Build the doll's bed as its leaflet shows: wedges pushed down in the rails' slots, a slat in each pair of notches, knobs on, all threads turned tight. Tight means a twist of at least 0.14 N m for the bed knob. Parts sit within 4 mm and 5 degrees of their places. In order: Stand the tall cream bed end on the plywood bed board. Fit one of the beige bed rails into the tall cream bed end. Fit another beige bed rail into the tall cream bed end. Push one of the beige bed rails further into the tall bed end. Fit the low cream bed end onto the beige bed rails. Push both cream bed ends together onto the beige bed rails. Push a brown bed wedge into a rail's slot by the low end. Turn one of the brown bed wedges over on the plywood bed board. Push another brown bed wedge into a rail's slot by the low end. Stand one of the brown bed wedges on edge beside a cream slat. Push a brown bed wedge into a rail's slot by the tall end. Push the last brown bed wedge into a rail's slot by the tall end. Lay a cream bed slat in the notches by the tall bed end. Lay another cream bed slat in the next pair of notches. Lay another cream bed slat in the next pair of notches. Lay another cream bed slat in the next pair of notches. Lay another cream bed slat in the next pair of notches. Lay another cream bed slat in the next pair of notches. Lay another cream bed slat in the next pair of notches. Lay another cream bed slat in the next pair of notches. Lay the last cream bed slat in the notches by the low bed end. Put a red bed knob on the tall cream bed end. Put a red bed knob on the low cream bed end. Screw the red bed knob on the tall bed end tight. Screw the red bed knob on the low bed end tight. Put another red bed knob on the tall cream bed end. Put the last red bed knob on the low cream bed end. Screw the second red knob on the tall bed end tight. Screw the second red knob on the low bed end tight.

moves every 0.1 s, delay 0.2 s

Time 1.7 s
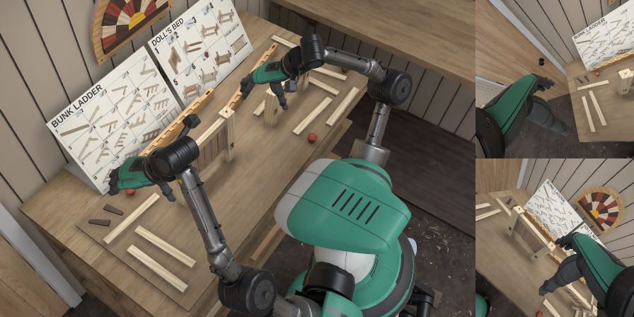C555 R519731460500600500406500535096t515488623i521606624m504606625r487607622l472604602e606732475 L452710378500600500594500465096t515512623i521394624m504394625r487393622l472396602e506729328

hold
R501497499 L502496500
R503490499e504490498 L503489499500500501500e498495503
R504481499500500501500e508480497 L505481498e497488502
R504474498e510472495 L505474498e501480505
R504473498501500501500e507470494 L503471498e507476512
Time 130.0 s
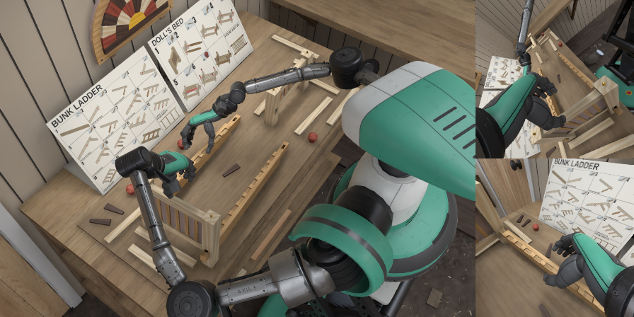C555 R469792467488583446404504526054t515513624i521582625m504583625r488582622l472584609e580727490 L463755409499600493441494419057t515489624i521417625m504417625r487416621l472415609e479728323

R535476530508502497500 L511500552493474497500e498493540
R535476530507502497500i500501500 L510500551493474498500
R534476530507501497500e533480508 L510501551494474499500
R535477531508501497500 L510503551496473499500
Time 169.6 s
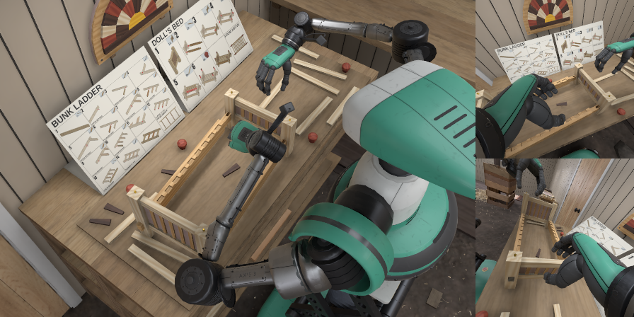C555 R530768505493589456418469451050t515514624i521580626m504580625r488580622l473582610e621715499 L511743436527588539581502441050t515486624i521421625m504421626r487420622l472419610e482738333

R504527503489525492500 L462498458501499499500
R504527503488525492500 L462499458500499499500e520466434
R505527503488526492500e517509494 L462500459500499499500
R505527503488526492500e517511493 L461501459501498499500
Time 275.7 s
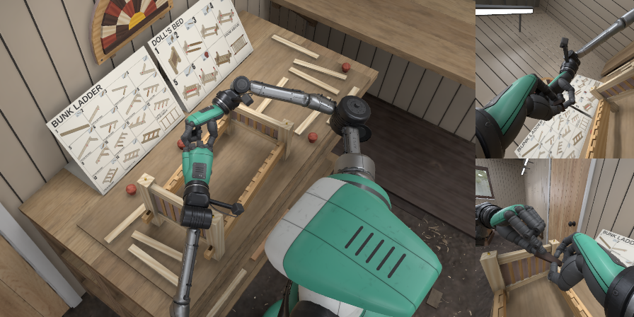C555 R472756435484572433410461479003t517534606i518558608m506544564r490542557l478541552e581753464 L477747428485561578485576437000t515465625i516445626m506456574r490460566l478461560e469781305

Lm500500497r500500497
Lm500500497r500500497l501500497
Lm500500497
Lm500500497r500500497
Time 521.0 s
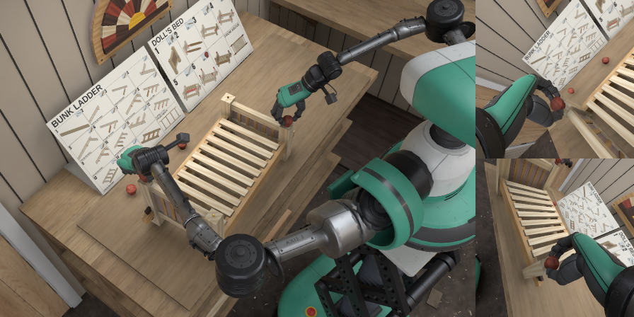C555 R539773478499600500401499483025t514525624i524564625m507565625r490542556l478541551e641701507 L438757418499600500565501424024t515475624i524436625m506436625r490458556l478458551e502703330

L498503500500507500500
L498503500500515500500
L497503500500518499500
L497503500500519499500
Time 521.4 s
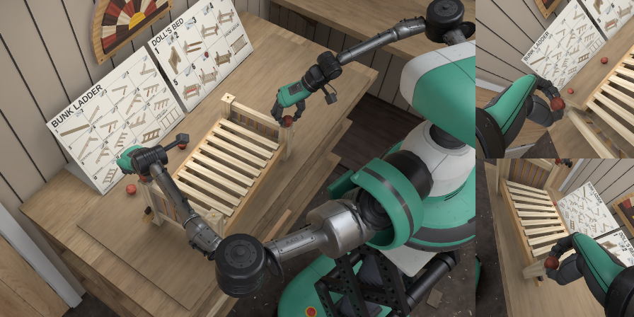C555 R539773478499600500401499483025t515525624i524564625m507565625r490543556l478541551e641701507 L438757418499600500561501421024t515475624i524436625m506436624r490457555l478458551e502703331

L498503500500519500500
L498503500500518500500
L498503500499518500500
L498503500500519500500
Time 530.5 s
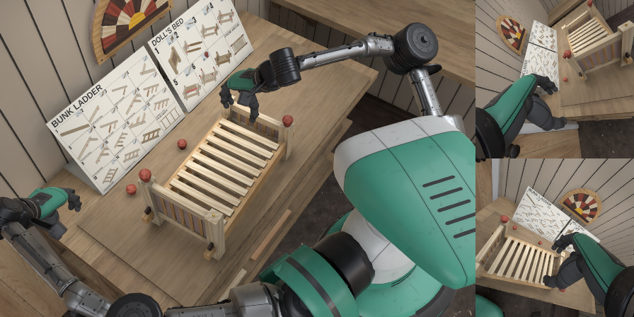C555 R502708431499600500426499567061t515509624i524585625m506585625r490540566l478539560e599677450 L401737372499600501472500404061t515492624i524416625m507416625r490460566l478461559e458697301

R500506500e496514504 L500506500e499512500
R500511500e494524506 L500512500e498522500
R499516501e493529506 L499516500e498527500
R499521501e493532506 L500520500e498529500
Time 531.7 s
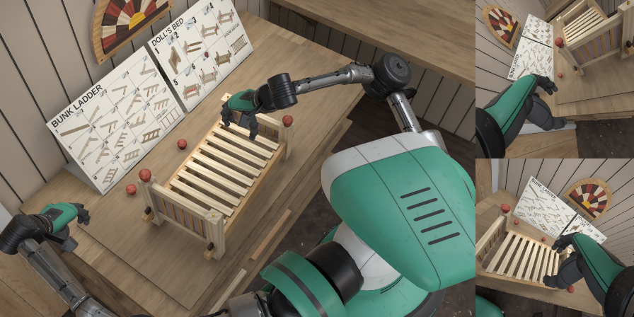C555 R502727432500600500426500567061t515509624i524585625m506585625r490540566l478539560e593704455 L401756373499600500472500404061t515492624i524416625m507416625r490460566l478461559e456721301

R500520500e494527505 L501520500e498525499
R500516500e495523504 L500516500e498522499
R501520500499500500500e494527505 L500520500e498525500
R501520500e494527505 L500520500e498524499
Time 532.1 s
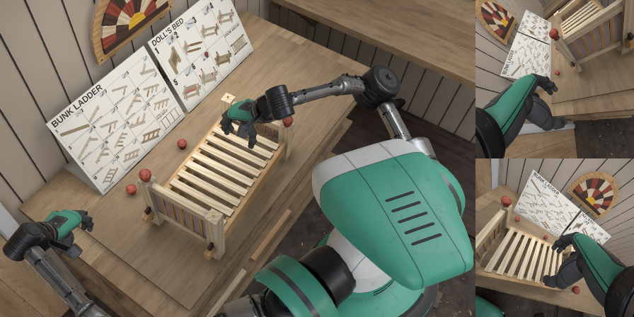C555 R502736432500600500426500567061t515509624i524585625m506585625r490540566l478539560e590716457 L401765373499600500472499404061t515492624i524416625m507416625r490460566l478461559e455733301

R500518500e493525505 L500518500e498522499
R500518500e492525505 L500518500e498523500
R500518500e493524505 L501518500e498523500
R500516500e493522504 L500516500e498521500
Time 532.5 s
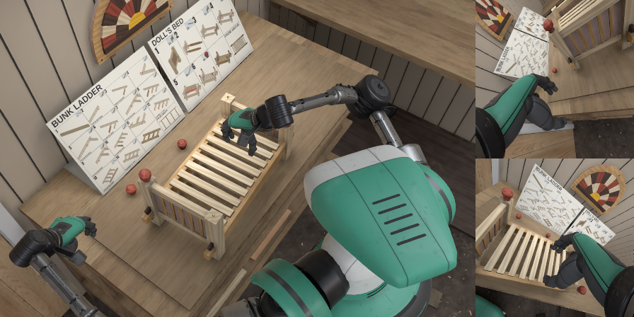C555 R502744432500600499426501567061t515509624i524585625m506585625r490540566l478539560e588727459 L401773373499600500472499404061t515492624i524416625m507416625r490460566l478461559e454743300

R500516500e493522504 L500516500e498520500
R500517500e493522504 L500516500e498520499
R500518499e492524505 L501518500e498522499
R500518499e491526505 L501519500e497524499
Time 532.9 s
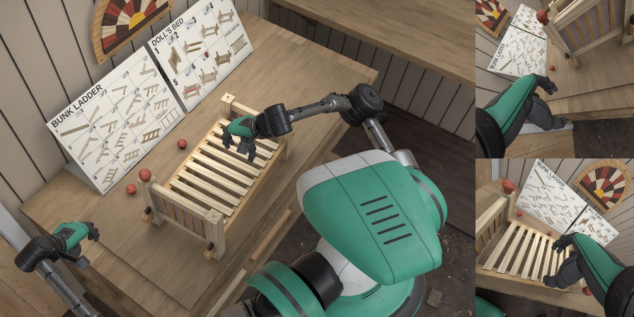C555 R502752432500600499426500567061t515509624i524585625m506585625r490540566l478539560e585737461 L401781373499600500472500404061t515492624i524416625m507416625r490460566l478461559e454752300

R500519500e490527505 L500519500e497525500
R500519500e489529505 L500519500e497525500
R501519500e489529505 L500519500e498525499
R501518499e488529505 L501518499e498525499
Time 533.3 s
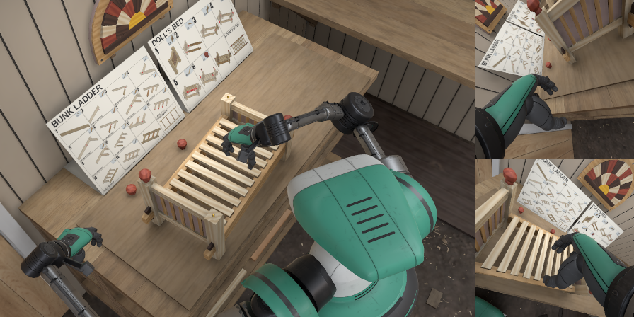C555 R502760432500600499426501567061t515509624i524585625m506585625r490540566l478539560e581748464 L401789373499600500472499404061t515492624i524416625m507416625r490460566l478461559e453762300

R501515499501500500500e487527504 L501514499e497525500
R501511499e487522503 L501510499e497523502
R501505499e492512502 L500505499501500500500e498516501
R501500499 L501500499e499508501
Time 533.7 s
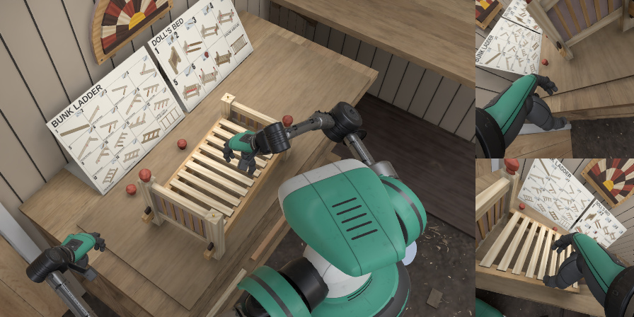C555 R502767432499600500426500567061t515509624i524585625m506585625r490540566l478539560e576761466 L401796373499600500472500404061t515492624i524416625m507416625r490460566l478461559e451773299

Le500501500
hold
R500502500500500500500
hold
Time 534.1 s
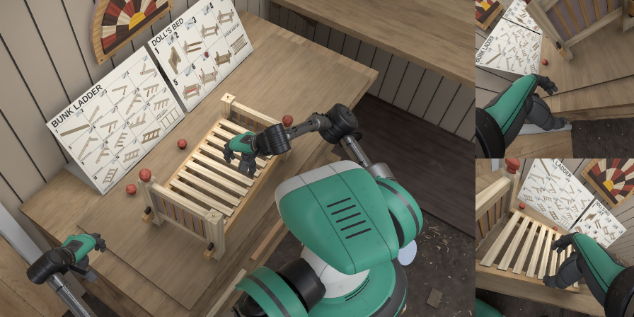C555 R503767431499600500426500567061t515509624i524585625m506585625r490540566l478539560e574763466 L402796372499600501472500404061t515492624i524416625m507416625r490460566l478461559e451777300

R497501503 L500501505
R489501512500501500500e507489501 L503501517500501501500
R480501522500502500500e511480501 L506502532500503501500
R473500532500503500500e510476499 L509503544500503500500
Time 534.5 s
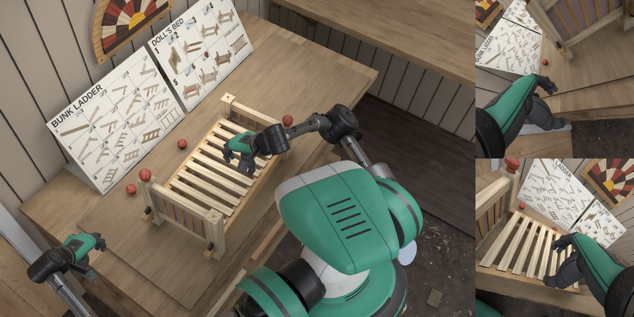C555 R501768432499600500426500567061t515509624i524585625m506585625r490540566l478539560e574763466 L402796374499600501472500404061t515492624i524416625m507416625r490460566l478461559e451777300

R468501538500504500500e503482497 L510503551500503499500
R466501540500504501500e493491495 L510503554500503500500
R465503540500504501500 L510503554500504500500
R465506539501504501500 L511502554500504500500
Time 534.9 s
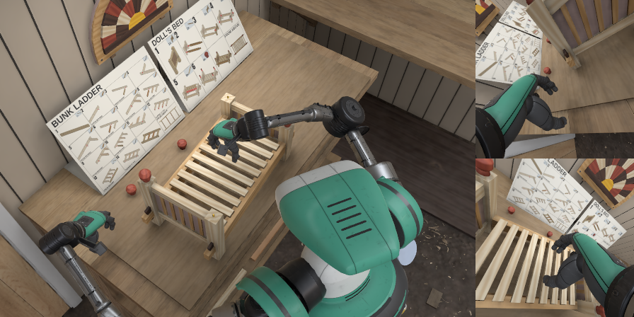C555 R489768446500600500429500570061t515509624i524585625m506585625r490540566l478539560e577755465 L405797393499600501468501405061t515492624i524416625m507416625r490460566l478461559e447781313

R466511539501505501500 L511503553500503500500
R467517537501505501500 L511503553500503501500
R468523536501504501500 L510503553500504501500
R470528534501504501500e481508490 L510503550
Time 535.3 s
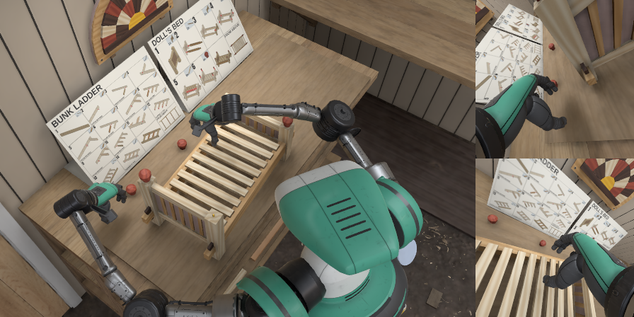C555 R474771462500600500434500575061t515509624i524585625m506585625r490540566l478539560e569755462 L409798416500600500463500407061t515492624i524416625m507416625r490460566l478461559e445782333

R472532532500504500500 L509505545501503500500
R474534529501504500500 L507510536
R476537526501504501500 L505517526500502500500
R478537524501504501500 L502521515
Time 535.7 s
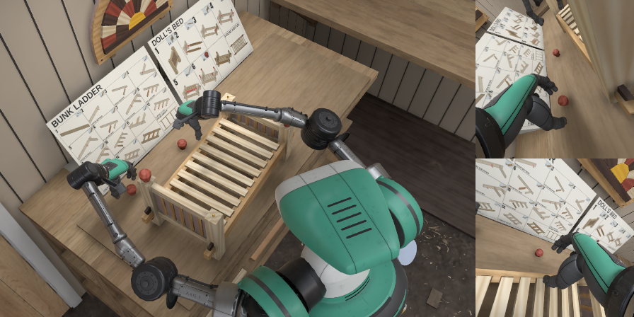C555 R462782476501600500438501578061t515509624i524585625m506585625r490540566l478539560e560758457 L414800437500600500458500409061t515492624i524415625m507416625r490460566l478461559e449778353

R481535521501503501500e481509484 L501519506
R486532515501502501500e484506487 L500511500
R491529510501502501500
R495525505
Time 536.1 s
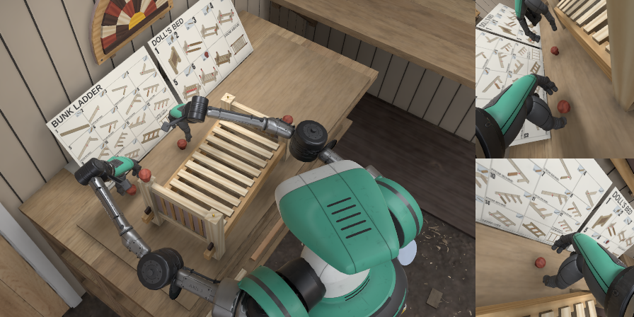C555 R453798486500600500442500581061t515509624i524585625m506585625r490540566l478539560e551764450 L414808443500600500457500410061t515492624i524415625m507416625r490460566l478461559e451779360

R498520502
R500510500
R500503499500500500500
hold
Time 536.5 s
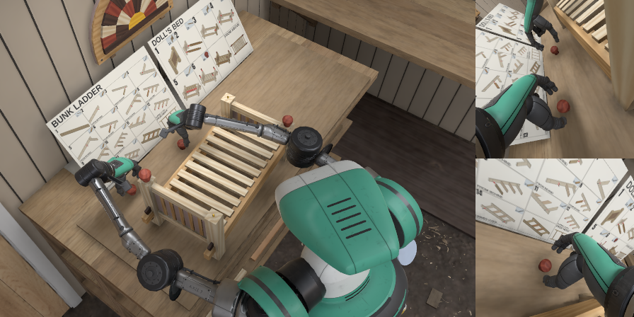C555 R451807488500600501443499582061t515509624i524585625m506585625r490540566l478539560e548767448 L414808443500600500457500410061t515492624i524415625m507416625r490460566l478461559e451780359

hold
R501500500
hold
hold
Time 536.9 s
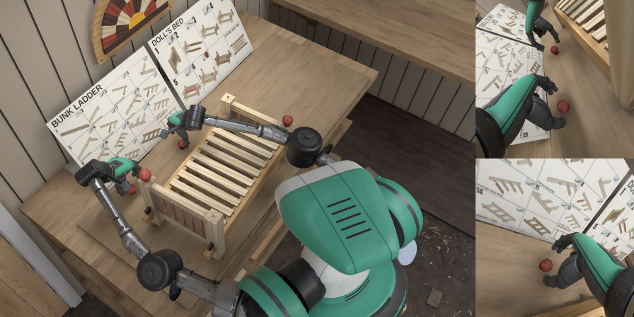C555 R451808488500600501443499582061t515509624i524585625m506585625r490540566l478539560e548768448 L414808443500600500457500410061t515492624i524415625m507416625r490460566l478461559e451780359

hold
R500510500t500505500i500496500m500496500 L500510501t500495500i500504500m500504500
R500519500t500506500i500495500m500495500 L500519501t500494500i500505500m500505500
R500518501i500495500m500495500 L500518501501499500500i500505500m500505500
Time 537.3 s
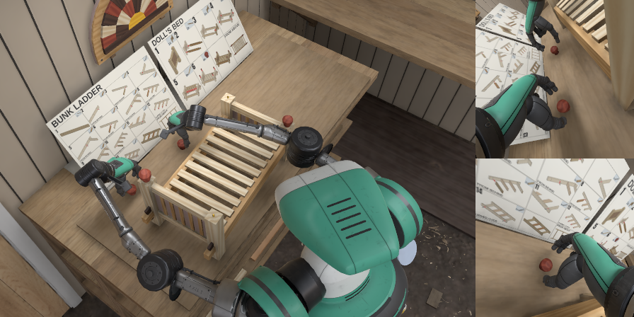C555 R451808488500600501443499582061t515509624i524585625m506585625r490540566l478539560e549768448 L414809443500600500457500410061t515492624i524416625m507416625r490460566l478461559e451780359

R500509501500500499500t500504500i500495500m500495500 L499509501501499500500t500495500i500505500m500505500
R501503500t500504500i500495500m500495500 L500502500t500496500i500505500m500505500
R501500499500500500500t500504500i500495500m500495500 Lt500496500i500505500m500505500
Rt500504500i500495500m500495500 Lt500496500i500505500m500505500
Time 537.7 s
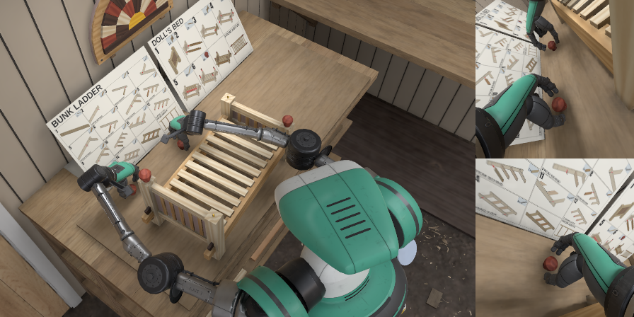C555 R451814488501600501443500582049t515515624i524578625m506578625r490540566l478539560e549771448 L414815443500600501458501409048t515485624i524422625m506422625r490460566l478461559e451784359

Rt500504500i500495500m500495500 Lt500496500i500505500m500505500
Rt500504500i500495500m500495500 Lt500496500i500505500m500505500
Rt500504500i500495500m500495500 Lt500496500i500505500m500505500
Rt500504500i500495500m500495500 Lt500496500i500505500m500505500
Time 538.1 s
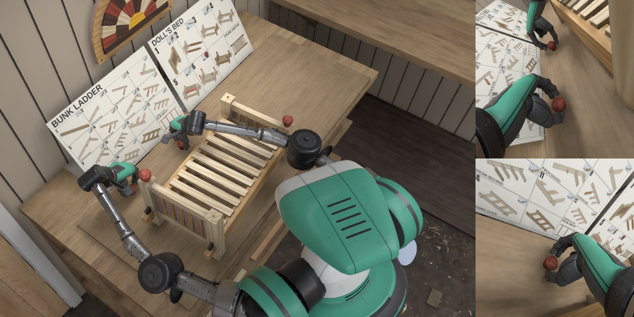C555 R451814488500600501443500582038t515519624i524572625m506572625r490540566l478539560e549771448 L414815443500600501458501409037t515480624i524428625m506428625r490460566l478461559e451784359

Rt500504500i500495500m500495500 Lt500496500i500505500m500505500
Rt500504500i500495500m500495500 Lt500496500i500505500m500505500
R500500499t500499500i500499500m500498500 Lt500501500i501500500m500505500
Rt501510498i499496499m500496498r500500499l500500499 Lt500491498i499504499m500503498r500500499l501500499
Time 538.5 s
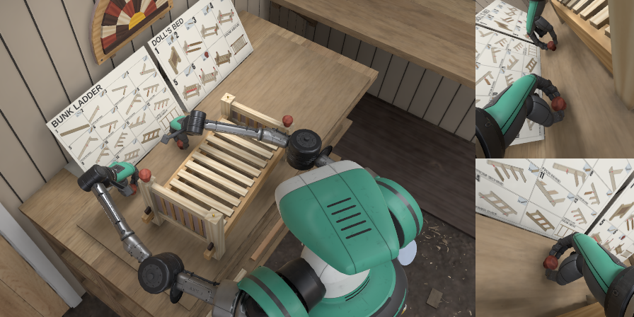C555 R451814488500600501443500582029t515523624i524567626m506567626r490540566l478539560e549771448 L414815443500600501458501409029t515477624i524433626m506434625r490460566l478461559e451784359

Rt502520494i499492497m500493496r500500497l501500497 Lt501480495i499508497m499507496r500500497l501500497
Rt502528491i498488496m499489495 Lt501479495
Rt502526492r500500497 Lt502482496i499509498r500500497
R501497500i498486496m499488496r500500497l501501497 L501497499i498510498m500507498r500500497l501500497
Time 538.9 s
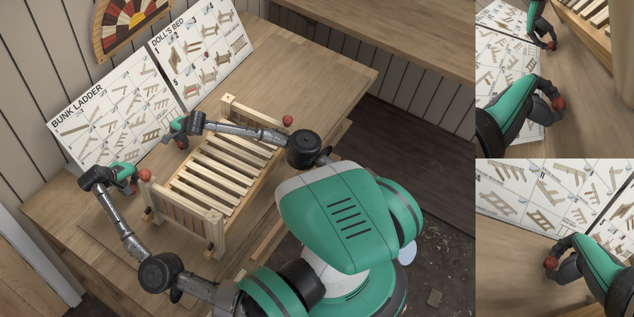C555 R451815488500600501443500582026t515525624i524566625m506565625r490540564l479539558e549771448 L414815443500600501458501409026t515475624i524434625m506436624r490460564l479461558e451784359

R501485500500499500500 L501485497i498511497
R502471500500498500500r500500497 L500472493r500500497
R507458501500495500500r500501497l500500498 L499462482r500500497l500500498e493486486
R512451502500492500500 L499459471e490488477
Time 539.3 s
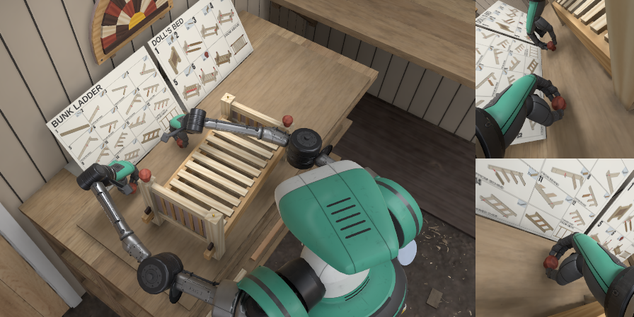C555 R451811488500600501442500581025t515525624i524566625m505565625r490540560l479540555e549770448 L414811442500600501457501409025t515475624i524434626m506436625r490460561l479461555e451783358

R514448503500489500500r500501498l500500498 L499459465t501482495r500499498l500499498e490491473
R514449502500488500500 L500460463t502479494i498512496m500508497e491492474
R516449503500487500500 L500460463t502477493i498513496m500509497r499499499e493490475
R518449504499487500500r500501499l500501499 L500459464500498500500t502476492i498514496m500510496r499499499l500499499
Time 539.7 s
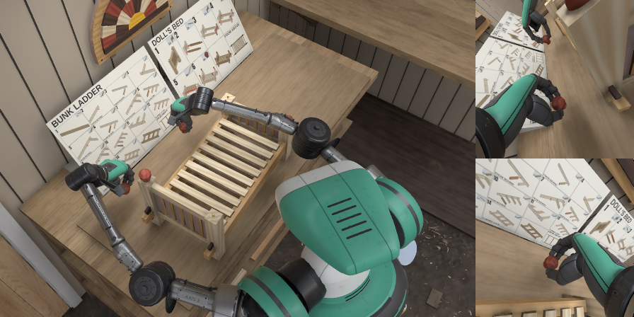C555 R456790489501600501432500573025t515525624i524566625m505565625r490541558l479540553e553762452 L414794430499600501458501409025t515475624i524434625m506436625r491460558l479460552e448778350

R525452505499486500500e518479508 L502457466500493500500
R531458506500486500500 L504456470499489499500r500499499
R539466509500485500500r499501499l500501499 L508458480499482499500
R545475511499485500500 L512463489500476500500r500499499l500499499
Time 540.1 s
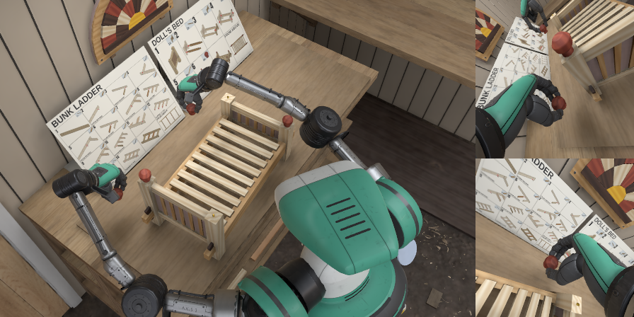C555 R465769491500600501419500558025t515525624i524566625m505565625r490542557l478541552e559753455 L414776415499600501464501407024t515474624i524434626m506436625r490459557l479459552e445774339

R550485512499486500500 L513474493500474500500
R552493511500487500500 L512485492500475500500
R552498511500487500500e546510518 L509501485500481499500
R552500511499487499500 L506513478500489499500
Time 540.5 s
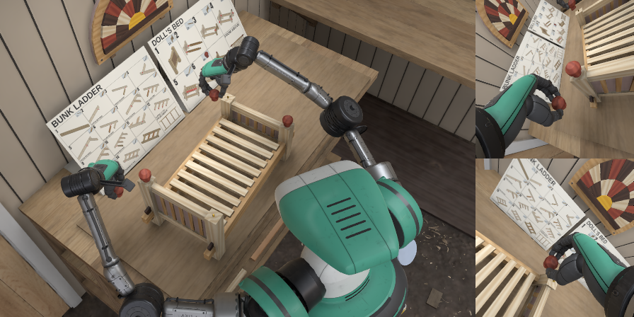C555 R484760495500600501408500539025t515525624i524566625m505565625r490542556l478542551e575752464 L419763410499600501498501400024t515474624i524434626m506436625r490458556l478458551e445770331

R552501511499487499500 L503517478500495500500
R552505511499487499500 L501515482
R551511512499487500500 L500508491t502480494i498513496m500508497r500499500
R549519511499486500500 Lt502484496i498511497m500506498
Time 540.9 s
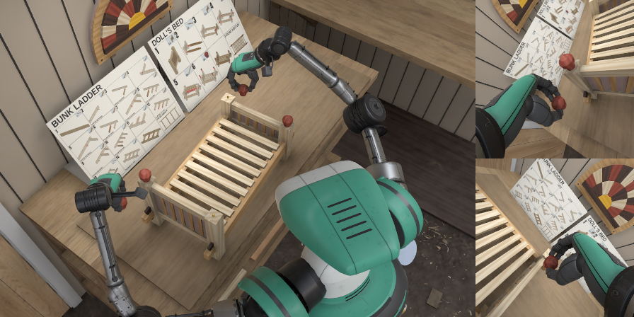C555 R506760500500600501402500521025t515525624i524565625m505565625r490542556l478542551e593757470 L421768402499600501513501401024t515474624i524434626m506436625r490458556l478458551e445773319

R543529510499485499500 L501500500
R536538508499485499500
R527545506499486499500e527520498
R521549504500486500500e524519497
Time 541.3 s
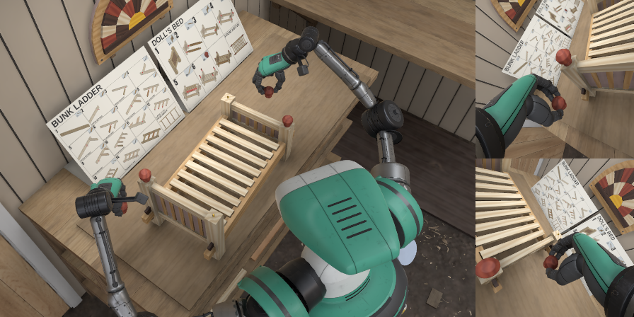C555 R526769505500600501400500499025t515525624i524565625m505565625r490542556l478542551e609765472 L421769400499600501513501401025t515475624i524434626m506436625r490457556l478458551e446774316

R516551503500487500500e520519496
R514551503499488500500t501525493r500501500
R512549502499488500500
R511545502500489500500
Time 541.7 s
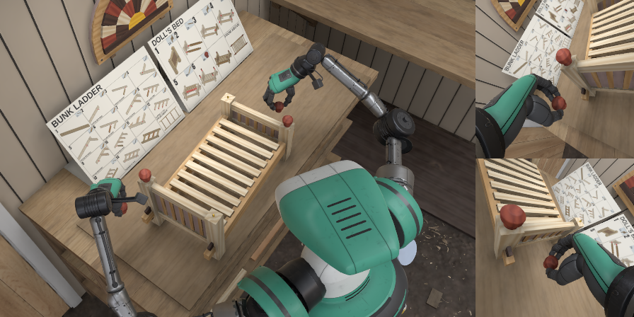C555 R535790507500600501402500479025t515525624i524565625m505565625r490542556l478542551e620774471 L421769400499600501513501401025t515475624i524434626m506436625r490457556l478458551e446774316

R510539502500491500500
R508533502500492499500
R507527501500493499500
R505521500500495500500
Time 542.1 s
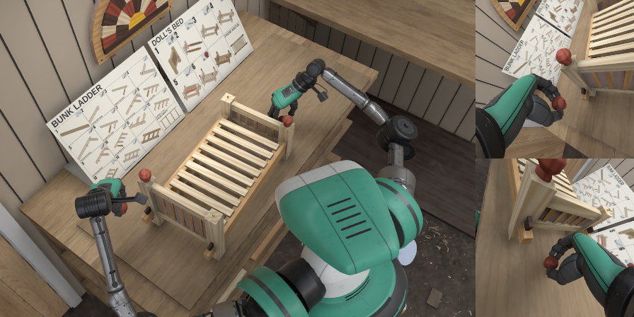C555 R539809508500600500407500464025t514525624i524565625m505565625r490543556l478542551e624781469 L421769400499600501513501401025t515475624i524434626m506436625r490457556l478458551e446774316

R503512500
hold
hold
hold
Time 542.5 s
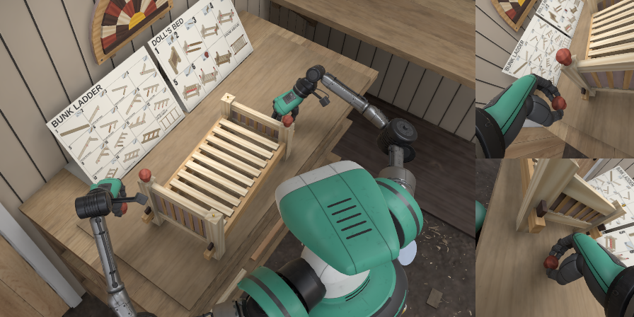C555 R541815508499600500409499459025t514525624i524565625m505565625r490543556l478542551e624783469 L421769400499600501513501401025t515475624i524434626m506436625r490457556l478458551e446774316

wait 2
R501502500 L500497500
R501498500e499497499 L501493500e501495501
R501491500e497494497 L501488500e502491501
R501483500501500500500t504525492m501489496e496489496 L501482499e503486502
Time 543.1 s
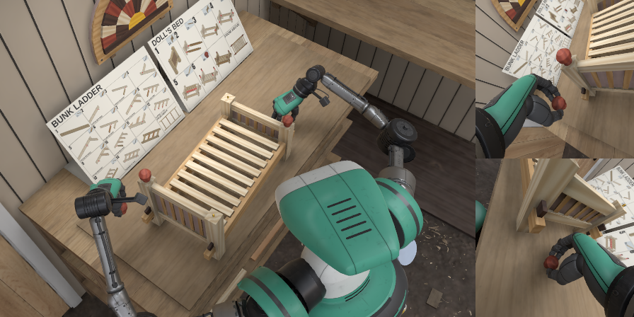C555 R541815508499600500409499459025t514525624i524565625m505565625r490543556l478542551e624784469 L421769400499600501513501401025t515475624i524434626m506436625r490457556l478458551e446774316

R501479499e495486495 L501479498e504483502
R501475499e493484495 L501476498e504481503
R500474499e493482495 L501474500501500501500e504479505
R500477500e494481495 L500478500e504480503
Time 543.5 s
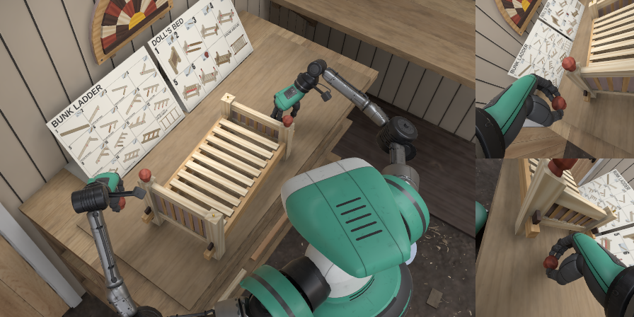C555 R541807508499600501409500459025t515525624i524565625m507565625r490543556l478542551e623779468 L422760399499600501513501401025t515475624i524434626m506436625r490457556l478458551e447769317

R500480500e495481495 L500480500e504480501
R500481500e495482495 L500481500e504480501
R500481500e495482495 L500482500e504480501
R500482500e495482495 L500482500e504480501
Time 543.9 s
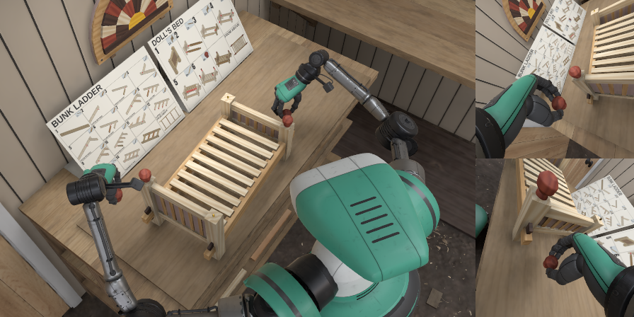C555 R541797508500600501409500459025t515525624i524565625m507565625r490543556l478542551e620771465 L422750399498600502513502401025t515475624i524434626m506436625r490457556l478458551e449760318

R500481500e495481495 L500481500e504480502
R500481500e495480495 L501480500e504480502
R500481500e496480495 L500481500e504479501
R500482499e496481495 L500482500i498512496m500505498e504480501
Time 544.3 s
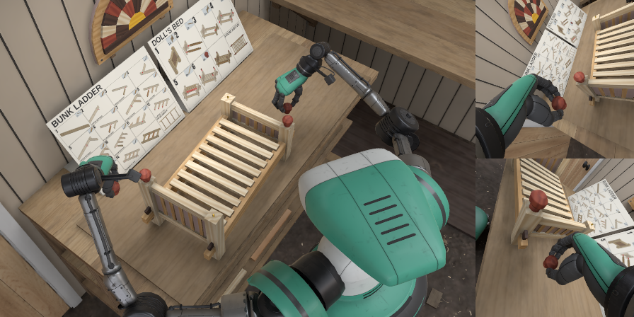C555 R541789508500600501409500459025t515525624i524565625m507565625r490543556l478542551e618763463 L422742400498600502513502401025t515475624i524434626m506436625r490457556l478458551e450751319

R500480500e495480495 L500481500e504480502
R500480500e495479495 L500480500e504479502
R501480500e495479495 L500480500e504478502
R500480500e495478495 L500480500e504478502
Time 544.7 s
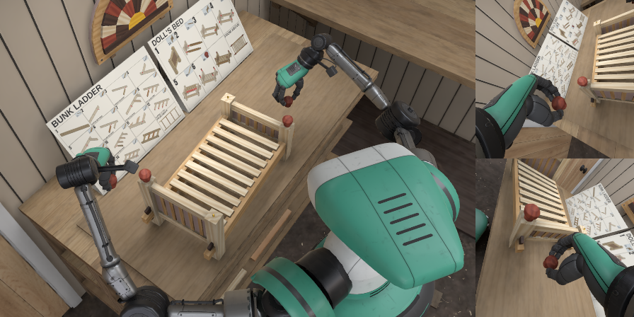C555 R541781508499600501409500459025t515525624i524565625m507565625r490543556l478542551e616755461 L422734400498600502513502401025t515475624i524434625m506436625r490457556l478458551e452742319

R500479500e495478496 L500479500e504477502
R500479500e494478496 L500478500e503477503
R500479500e494478496 L500479500499500500500e504477503
R500479500e494477496 L500480500e504477503
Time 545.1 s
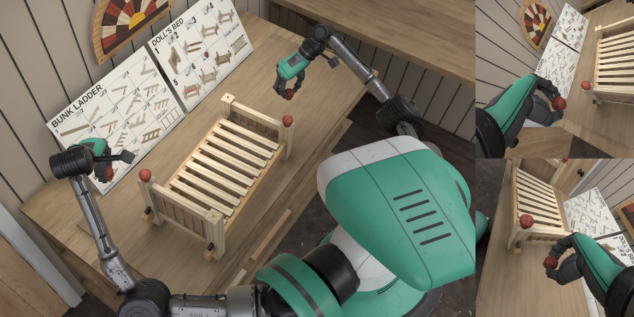C555 R541772508499600501409500459025t515525624i524565625m507565625r490543556l478542551e613745459 L421725400498600502513502401025t515475624i524434625m506436625r490457556l478458551e454733320

R500479500e494477496 L500479500e503478503
R500479500e494477496 L500479501e503478503
R500480500t504525492e494478496 L500480501e503479502
R500484500e494479496 L499483500e503481501
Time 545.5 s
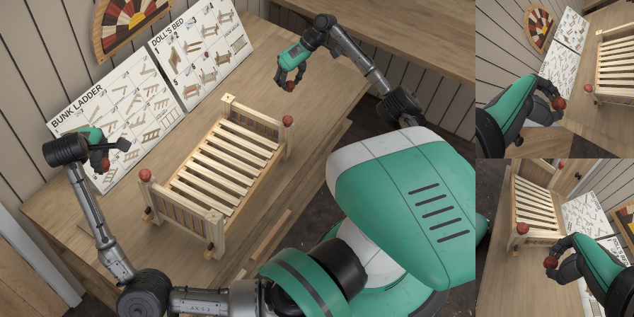C555 R541763508500600501409500459025t515525624i524565625m507565625r490543556l478542551e611735458 L421715400498600501513501401025t515475624i524434625m506436625r490457556l478458551e455723322

R500488499e495484497 L500488500e502486501
R500493500499500500500e495492498 L500493500500500499500
Re496499499
hold
